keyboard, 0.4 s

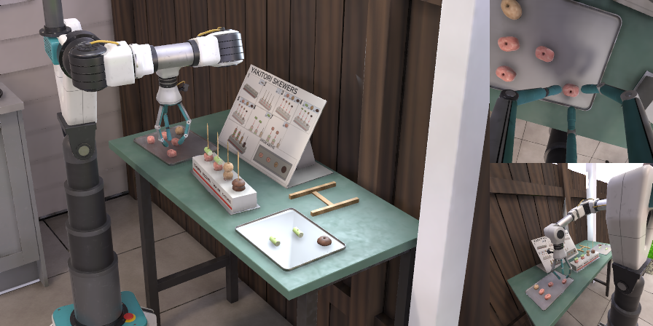R -262 1094 2357, 0 100 0, 38 0 -93, 40, tips 0 -26 200, 23 13 200, -23 13 200. Base. Camera 1156, -1 45 89, 100 1 0

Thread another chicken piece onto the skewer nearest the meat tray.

> f33 e6 x1
